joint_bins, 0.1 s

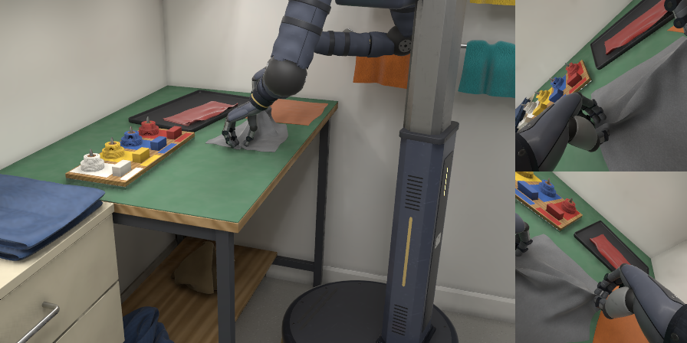R joints -1 16 -35 103 -5 -60 29, 433 -87 78, 0 0 -100, 98 20 0, 0, tips 16 43 122, 21 56 124, 4 54 124, -12 52 122, -28 54 109. L joints 7 25 -60 96 -19 -67 81, 389 108 14, 0 0 -100, -98 -20 -1, 16, tips 16 -35 123, 21 -66 125, 4 -67 124, -12 -64 122, -28 -66 109. Torso joints 897. Base. Camera -512 1481 596, 49 -79 -38, -85 -53 0

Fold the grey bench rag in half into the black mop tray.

128 128 128 128 128 128 128 0 128 128 128 128 128 128 128 128 128 128 128 128 128 128 128 128 128 128 128 128 128 128 21 128 126 127 128 130 128 128 130 128 128 128 128 128 128 128 128 128 128 128
